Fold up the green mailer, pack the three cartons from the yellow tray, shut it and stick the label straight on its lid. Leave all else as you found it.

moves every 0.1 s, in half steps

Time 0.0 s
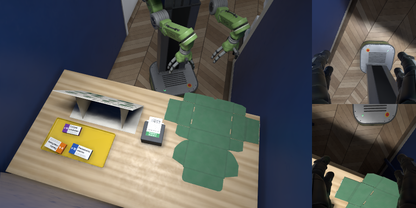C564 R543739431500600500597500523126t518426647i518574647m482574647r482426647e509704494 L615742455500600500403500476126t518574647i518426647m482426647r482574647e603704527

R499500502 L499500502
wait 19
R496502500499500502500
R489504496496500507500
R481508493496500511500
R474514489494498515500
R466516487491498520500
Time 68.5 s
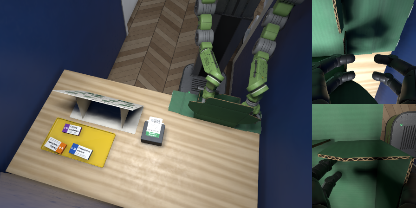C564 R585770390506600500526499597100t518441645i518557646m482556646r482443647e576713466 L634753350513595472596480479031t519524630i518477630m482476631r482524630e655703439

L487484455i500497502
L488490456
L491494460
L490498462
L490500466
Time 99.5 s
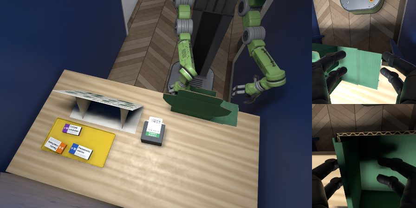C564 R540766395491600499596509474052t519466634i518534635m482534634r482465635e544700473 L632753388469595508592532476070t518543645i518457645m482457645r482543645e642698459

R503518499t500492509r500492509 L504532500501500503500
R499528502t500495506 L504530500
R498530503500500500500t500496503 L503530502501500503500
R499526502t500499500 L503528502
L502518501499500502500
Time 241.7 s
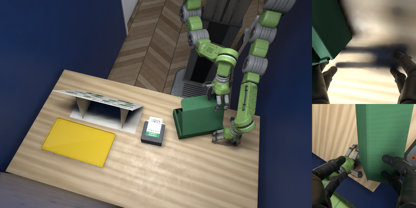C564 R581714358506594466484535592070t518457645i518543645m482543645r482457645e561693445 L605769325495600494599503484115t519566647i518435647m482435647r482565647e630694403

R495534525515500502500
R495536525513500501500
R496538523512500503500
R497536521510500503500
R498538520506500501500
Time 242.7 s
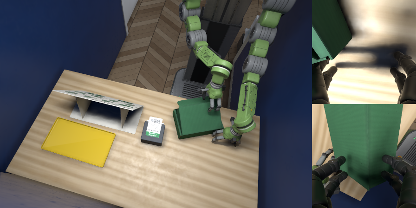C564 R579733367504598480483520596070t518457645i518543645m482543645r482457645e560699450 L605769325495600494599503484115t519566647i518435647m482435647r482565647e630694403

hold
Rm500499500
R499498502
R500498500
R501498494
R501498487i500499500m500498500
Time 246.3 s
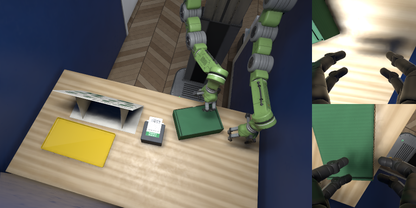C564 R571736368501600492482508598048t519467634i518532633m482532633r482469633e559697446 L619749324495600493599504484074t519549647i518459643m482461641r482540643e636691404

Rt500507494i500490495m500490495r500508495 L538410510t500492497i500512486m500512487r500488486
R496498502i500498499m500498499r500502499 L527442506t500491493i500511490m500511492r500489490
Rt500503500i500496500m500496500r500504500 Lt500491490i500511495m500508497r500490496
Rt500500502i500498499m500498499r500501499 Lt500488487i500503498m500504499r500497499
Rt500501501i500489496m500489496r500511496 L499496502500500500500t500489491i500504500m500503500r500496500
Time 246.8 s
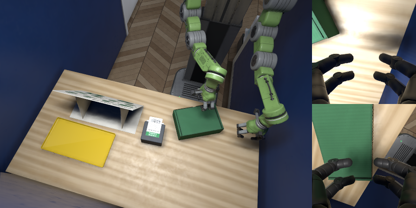C564 R570735368501600493482507598036t519473632i518525631m482525631r482475631e558695446 L623740325495600494599504484044t519534635i518474631m482474631r482526631e638688404

Rt500504499i500499500m500499500r500501500 L498496503t500492495i500502500
Rt500507497i500495499m500495499r500505499 Lt500494499
Rt500502499i500504502m500504502r500496502 Lt500505504i500504499m500504499r500496499
R498498503 L498498503t500495498i500514494m500514494r500486494
Lt500497499i500500499m500499500r500501500
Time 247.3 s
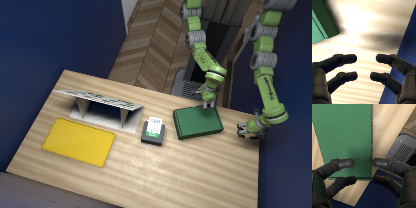C564 R570735368501600493482507598031t519476631i518523630m482523630r482477630e558695446 L623739325495600494599504484026t519525631i518483628m482483628r482517628e638688405

R498498503 Li500496502
L500498504i500493503
Lm500497501r500503501
hold
R494498503496516495500t500501500i500499500m500499500r500501500
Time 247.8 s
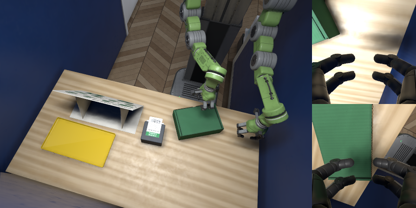C564 R570735368501600493482507598032t519476631i518524631m482524631r482476631e558695446 L623739325495600494599504484032t519524631i518476631m482476630r482524631e638688405

R487496502491546488500 L499498502
R480494502487568483500t500501500
R477494503485574482500
R477494503483576481500
R478494501483576481500
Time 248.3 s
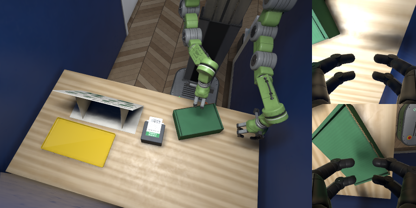C564 R566734368507598479537517591030t519477631i518523631m482523631r482477630e554698454 L623739325495600494599504484032t519524631i518476631m482476630r482524631e638688405

R480496502485574482500
R481494501485574482500
R481494501485574482500
R480496502485574482500
R480496502484574484500
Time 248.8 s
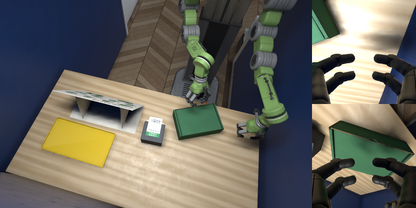C564 R560732367502592461591514539030t519477631i518523631m482523631r482477630e553701463 L623739325495600494599504484032t519524631i518476631m482476630r482524631e638688405

R481494501484576484500
R482494499483576481500
R482494499483576481500
R480496502482570476500
R478494501473560466500e492518534
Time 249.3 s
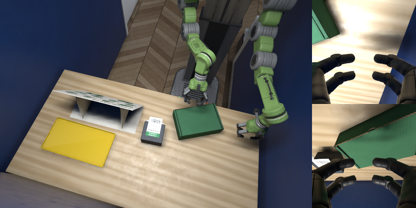C564 R555731366490587452598500479030t519477631i518523631m482523631r482477630e553703469 L623739325495600494599504484032t519524631i518476631m482476630r482524631e638688405

R473494503467552458500e490528550 Le498494499
R473494503461546452500
R473494503460544449500
R473498503458544448500
R474496501457544450500
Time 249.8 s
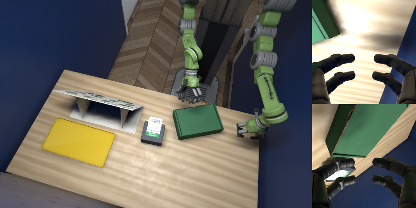C564 R548729366498567426565445448030t519477631i518523631m482523631r482477630e551709484 L623739325495600494599504484032t519524631i518476631m482476630r482524631e638687405

R477496500459546451500
R477496500459546451500
R477498500457544450500
R477498500457544450500
R478498501457546450500
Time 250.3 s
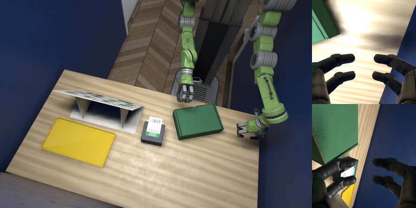C564 R542728365490542410516411457030t519477631i518523631m482523631r482477630e552713497 L623739325495600494599504484032t519524631i518476631m482476630r482524631e638687405

R486496501466534462500
R495498501483516481500
R499500502494506494500
R499500502
hold
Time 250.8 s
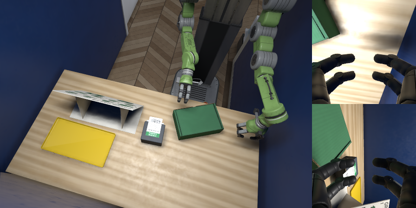C564 R540727364482531407494405470030t519477631i518523631m482523631r482477630e551715500 L623739325495600494599504484032t519524631i518476631m482476630r482524631e638687405

hold
hold
hold
R500500500
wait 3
B500496500
B502485500
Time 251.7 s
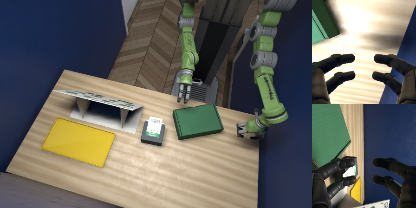C564 R540727364482531407494405470030t519477631i518523631m482523631r482477630e551715500 L623739325495600494599504484032t519524631i518476631m482476630r482524631e637687405

L499498502 B504470500
B506457500
B507449500
B508446500
B507451500
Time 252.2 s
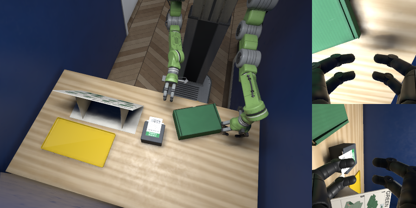C564 R520727367482531407493405470030t519477631i518523631m482523631r482477630e530715503 L604739327495600494599504484032t519524631i518476631m482476630r482524631e616687407

L508500502 B505462501
B503477501
hold
hold
hold
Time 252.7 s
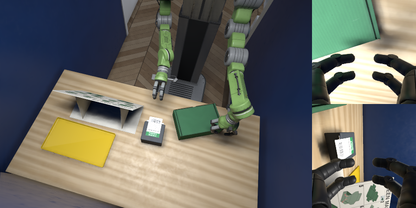C564 R507727369482531407494405470030t519477631i518523631m482523631r482477630e518715504 L591739329495600493599503484032t519524631i518476631m482476630r482524631e606687409

hold
hold
hold
hold
hold
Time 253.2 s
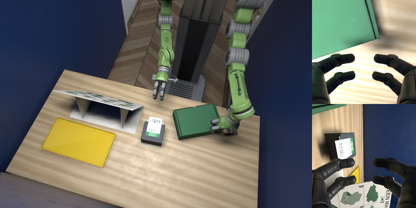C564 R507727368482531407494405470030t519477631i518523631m482523631r482477630e519715504 L590739329496600494599503484032t519524631i518476631m482476630r482524631e605687409

R503498502
hold
R501502503
R501530503
R502566504
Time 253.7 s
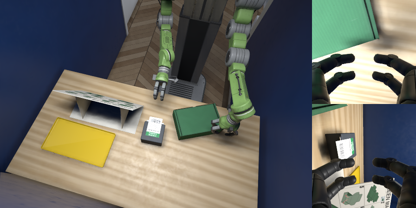C564 R508729368482531407494405470030t519477631i518523631m482523631r482477630e519715504 L591739329495600494599504484032t519524631i518476631m482476630r482524631e605687409

R502590504
R504594505
R504564505
R502526504
R501502503
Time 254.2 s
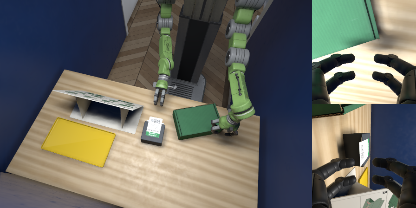C564 R508747369482531407494405470030t519477631i518523631m482523631r482477630e518719504 L591739329495600494599504484032t519524631i518476631m482476630r482524631e605687409

hold
R501500503
R498510483
R496524459
R494530446500502500500
R494530446
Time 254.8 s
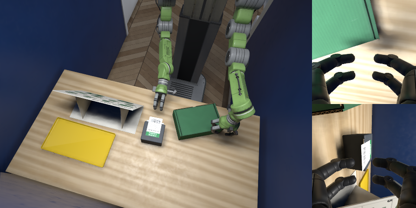C564 R507751362482531407494405470030t519477631i518523631m482523631r482477630e519720497 L591739329495600494599504484032t519524631i518476631m482476630r482524631e605687409

R495522453
R493512461
R492506465
R492506465
R495504476
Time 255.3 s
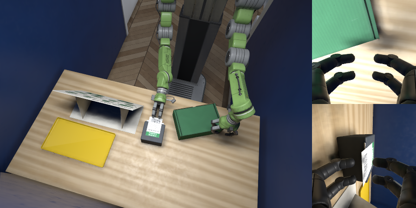C564 R506755351481531407494405470030t519477631i518523631m482523631r482477630e519721485 L591739329495600493599504484032t519524631i518476631m482476630r482524631e605687409

hold
hold
Rt500501500i500498500m500498500r500502500
Rt500505500i500495500m500495500r500505500
hold
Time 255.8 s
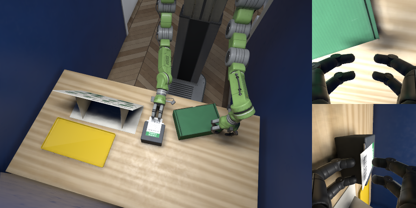C564 R505755349481531407494405470026t519479631i518521631m482521631r482479630e518721484 L591739329495600494599504484032t519524631i518476631m482476630r482524631e605687409

Rt500504500i500495500m500495500r500505500
Rt500503500i500495500m500495500r500505500
Ri500495500m500495500r500505500
Rt500503500i500495500m500495500r500505500
Rt500504500i500495500m500495500r500505500
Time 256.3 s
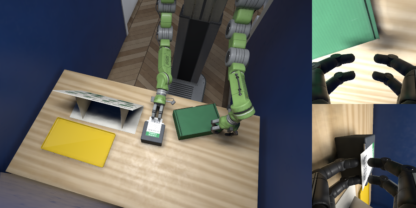C564 R505756349481531407494405470013t519484631i518513631m482513631r482486631e519721484 L591739329495600494599504484032t519524631i518476631m482476630r482524631e605687409

Rt500504500i500495500m500495500r500505500
Rt500504500i500495500m500495500r500505500
Rt500504500i500495500m500495500r500505500
Rt500504500i500495500m500495500r500505500
Rt500505500i500499500m500499500
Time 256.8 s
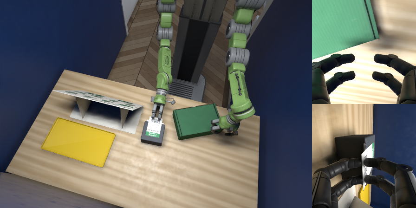C564 R505755349481531407493405470001t519491631i518507631m482507631r482492631e519721484 L591739329495600494599504484032t519524631i518476631m482476630r482524631e605687409

Rt500505499i500500499m500500499r500501499
Rt500502498i500495497m500495497r500505497
Rt500508493i500483488m500483488r500515489
Rt500514488i500474479m500474479r500524480
Rt500517486i500471475m500471475r500528476
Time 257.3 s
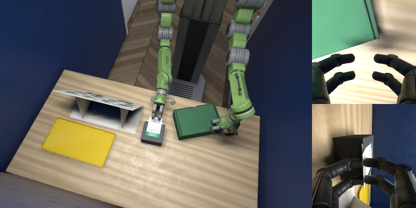C564 R505754349481530406494405471000t519494629i518506630m482507630r482494630e518721483 L591739329495600494599504484032t519524631i518476631m482476630r482524631e605687409

Rt500515488r500527478
Rr500526478
hold
hold
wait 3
R500502507
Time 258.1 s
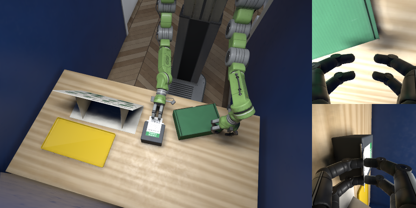C564 R505754349481530406493405471000t519495629i518506630m482507630r482495630e518721483 L591739329495600494599504484032t519524631i518476631m482476630r482524631e605687409

R501492510
R504482514
R504472521
R504462521
R503460523
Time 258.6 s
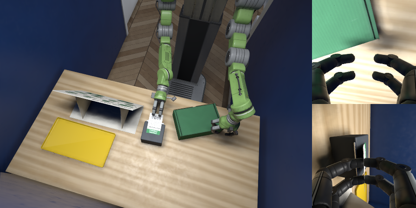C564 R506748352481531407494405470000t519494629i518506631m482506631r482494630e519720487 L591739330495600494599504484032t519524631i518476631m482476630r482524631e605687409

R506452526
R506442534
R508434537
R507434539
R505452528
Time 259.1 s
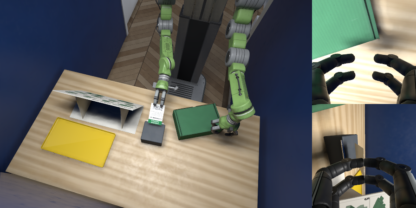C564 R508735360481531407493405470000t519494629i518506631m482506631r482494630e519717496 L591739329495600494599504484032t519524631i518476631m482476630r482524631e605687409

hold
hold
hold
hold
R501498503
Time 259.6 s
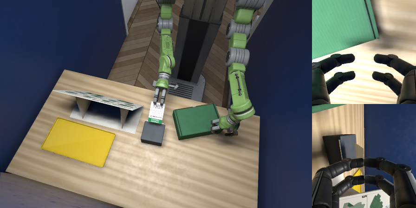C564 R508732361481531407494405470000t519494629i518506631m482506631r482494630e519717497 L591739329495600494599504484032t519524631i518476631m482476630r482524631e605687409

hold
R501496503
hold
R501498503
hold
hold
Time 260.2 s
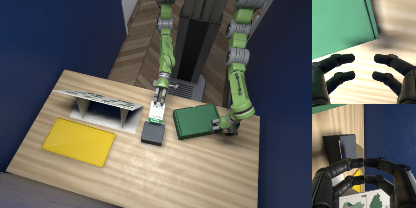C564 R508732362481531407494405470000t519494629i518506631m482506631r482494630e519716497 L591739329495600494599504484032t519524631i518476631m482476630r482524631e605687409

R543496497504492500500 L496496500501534498500t500503500i500496500m500496500r500504500
R586492495511484502500 L492492498500568496500t500509501i500491502m500491502r500509502
R609488491513480501500 L489490496501584494500t500511506i500486509m500486509r500514509
R611490492514478499500 L488492497501586494500t500513512i500488512m500488512r500511512
R611488492514478499500 L488492497503586495500t500510512i500489511m500489511r500511511
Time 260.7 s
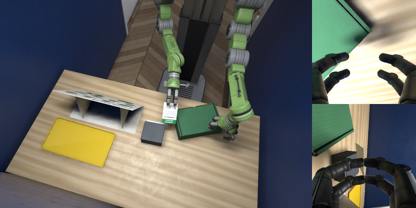C564 R525731360491537408498407463000t519494629i518506631m482506631r482494630e518715493 L589738328496600497581501442053t519534635i518465637m482465637r482535637e604686406

R611490492514478499500 L488492497503586495500
R611488492514478499500 L489490496500584496500m500498503
R611488492514478499500 L488490497500578496500
R610488494514476499500 L494492499499552497500
R601490494513478498500 Lt500501500
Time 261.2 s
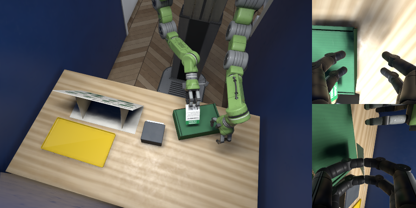C564 R557728358509549414507413451000t519494629i518506631m482506631r482494630e522713482 L586736327500600500519500402069t519542645i518457645m482457645r482544645e601685402

R565494496510486499500
R526496499t499515489i500472474m500472474 L498498503
hold
hold
hold
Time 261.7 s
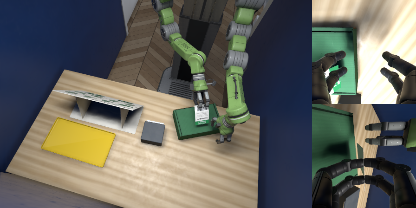C564 R566728357515553417509415448000t518494630i518506630m482506631r482494630e525712478 L586736327500600500518500402070t519543646i518457645m482457645r482544645e601685403

hold
hold
R497500501
hold
hold
hold
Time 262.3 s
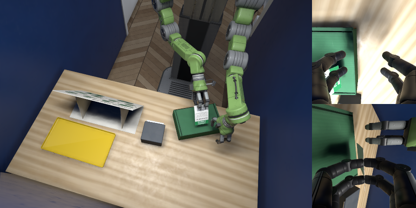C564 R565728357515553417509415448000t518494630i518506630m482506631r482494630e525712478 L586736327500600500518500402070t519543646i518457645m482457645r482544645e601685403

R502522485500498500500 L491504499
R504544470 L483510497
R502550476 L480512495
R502540492 L480512495
R499532509506498501500 L480510495
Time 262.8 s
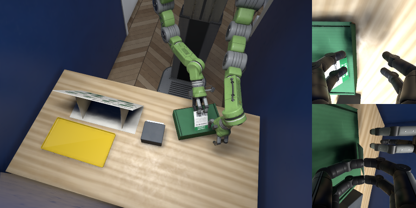C564 R566737352515554417510416447000t518494630i518505630m482506631r482494630e526713475 L583739326500600500518500402070t519543646i518457645m482457645r482544645e600684401

R498526520512498503500 L480512498500498500500
R496526523521500503500 L479510497
R496526519528500504500 L479512497
R496526514531500506500 L480512495
R496530514534500506500 L479512500
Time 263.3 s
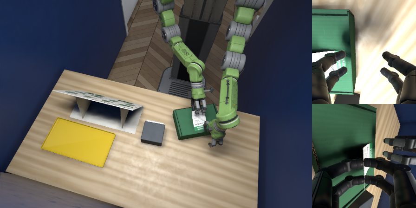C564 R565745357514569429513428432000t518494630i518505630m482506631r482494630e527711472 L577743324500600500519500402070t519543646i518457645m482457645r482544645e597683399

R496528514529500505500 L475514520
R497526517521500503500 L470516543
R499516513512500503500 L472520553
L476520549
L486522531
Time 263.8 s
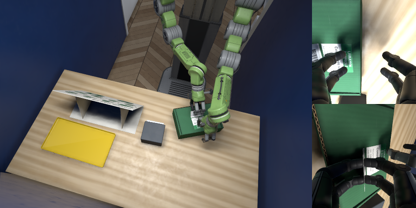C564 R565750360511580441515440422000t518494630i518506630m482506631r482494630e528709468 L571747332500600500519500402070t519543646i518457645m482457645r482544645e595690406

L494526518
L499526506
L499522502
L501522503
L500520504i500502501
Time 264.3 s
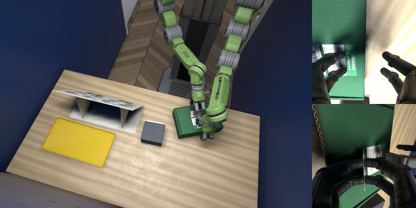C564 R565750360512580441515440422000t518494630i518506630m482506631r482494630e528708468 L570751334499600501518501402071t519543646i518456644m482456645r482544645e595691407

hold
hold
Rt501508495i500484488m500483488r500515490 Li500502501
R500500500t500499500i500499500m500499500r500501500 Li500503502
Ri500501500m500501500r500499500
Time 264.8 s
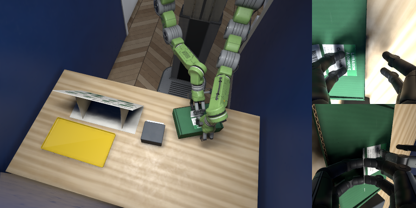C564 R565750360512580441515440422000t518494630i518505631m482506631r482494630e528709468 L570751334499600502518502402071t519543646i518456644m482457645r482544645e594690406

Rt500498500i500502500m500502500 Lm500501502
Rt500498500i500502500m500502500r500498500 Li500503502
Rt500497500i500503500m500503500r500497500
Rt500490501i500509500m500508500r500490500
Rt500489501r500489500 Li500504501
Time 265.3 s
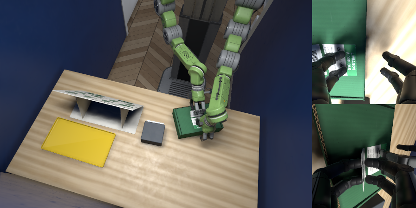C564 R565751360511580441515440422006t518489630i518510631m482511631r482489630e528709468 L570751334499600502518502402071t519543646i518456645m482457645r482544645e594690406

Rt500490501r500490500
hold
hold
R499502502t501498501
Rt501499501r500499500 Li500505501
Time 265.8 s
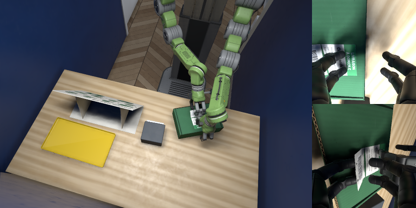C564 R565750359512580441515440422020t518480630i518516631m482516631r482481631e528708467 L570751334499600502518502402071t519543646i518456645m482457645r482544645e594690406

R499502502t501501500i500499499m500499499r500499499
Rt500505499i500495498m500495498r500505498
R500500500t500508497i500491496m500491496r500510496 Li500505501
R498500503t499509496i500489494m500489494r500512494 Lm500501501
R498498511t500503498i500495497m500495497r500506497
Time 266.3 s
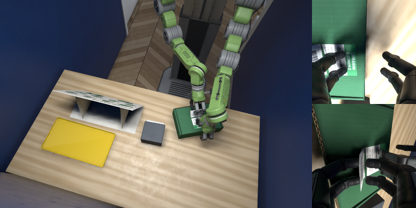C564 R565750360511580441515440421005t519487629i518508627m482508627r482488629e528708467 L570751334499600502518502402071t519543646i518456645m482457645r482544645e594690406

R496496519t500499501i500503502m500503502r500498501 Li500506501
R496492523t500499501i500505504m500504504r500497502
R494494527i500504504m500504504r500498501
R496494528t500501499 Li500508501
R497496526 Lm500505501
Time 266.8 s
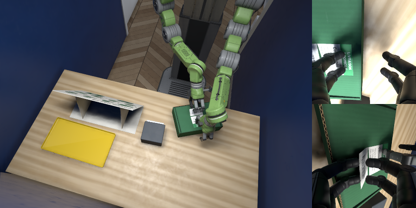C564 R564751364511580441515440422009t518486632i518511630m482510630r482486632e527709472 L569751334499600502518502402072t519543646i518454645m482453646r482544645e594690406

R496496523 Li500509501m500507500
R496496523t500503498i500499500m500499500r500501498 Li500509501m500508500
R495496525 Lm500509500
R494496522 Li500509501m500508500
Rt500496500i500505500m500506500r500498499
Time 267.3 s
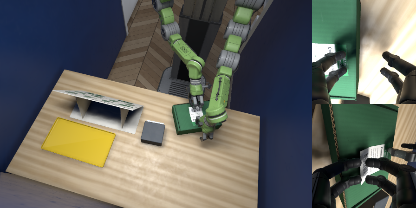C564 R563750370511580441515440422005t519489630i518510630m482510630r482488630e525710476 L569751334499600502519502402069t519543646i518458645m482457645r482544645e594690406

Rr500496500
R502500497
Rr500498500 Lm500503501
Rr500499501 Li500505501
Rr500499501 Li500505501m500503501
R504504498 Li500504501
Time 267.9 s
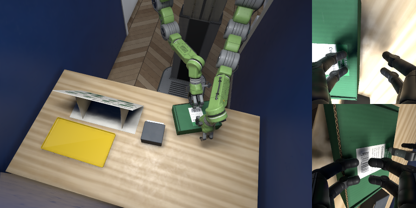C564 R563750370511580441515440422015t519484630i518515630m482516630r482484630e525710476 L569751334499600502519502402068t519543646i518459645m482458645r482544645e594690406

R505504496r500499501
Lm500502501
Li500503502
hold
Lm500502501
R500492500 Li500503501m500502501
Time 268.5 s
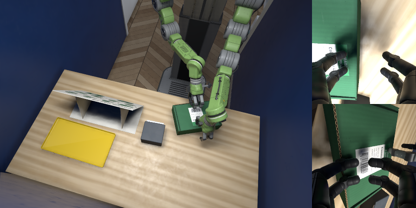C564 R563750370511580441515440421015t519484630i518515630m482516630r482484631e525710476 L569751334499600502519502402069t519543646i518458645m482458645r482544645e594690406

R501478503
R501476503 Li500502501m500502501
R501488503e499500502 Le502506513
Re499500502 Lm500501501
Rr500500499
